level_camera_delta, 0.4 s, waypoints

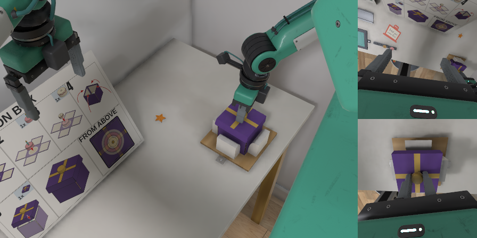R 154 775 651, -9 100 -2, 47 6 88, 24. L -225 475 460, 0 100 0, 51 0 86, 110. Base. Camera 885, -2 77 63, 100 2 0

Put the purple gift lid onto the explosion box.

R499510499501499490476 L500500500 B500500500
